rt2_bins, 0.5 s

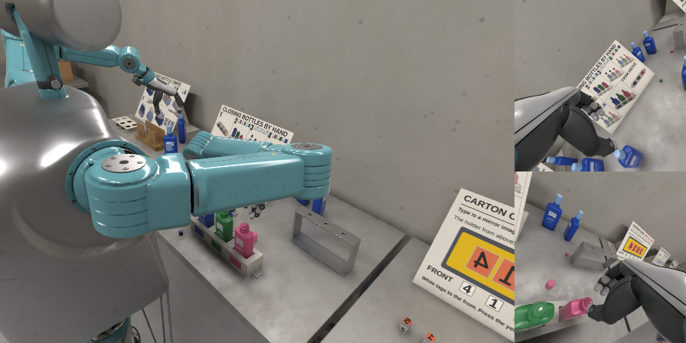R 374 -119 187, -1 0 -100, 75 -66 0, 28, tips 15 26 124, 21 68 125, 4 70 125. L 454 382 308, 0 0 -100, -97 26 0, 48, tips 15 -15 124, 21 -78 125, 4 -78 125. Base. Camera -94 -613 708, 62 60 -50, 71 -70 5

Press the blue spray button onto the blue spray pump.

0 138 160 177 135 136 199 169 128 129 128 128 129 128 128 128 128 128 128 128 128 128 128 127 128 128 128 128 128 128 128 128 128 128 128 128
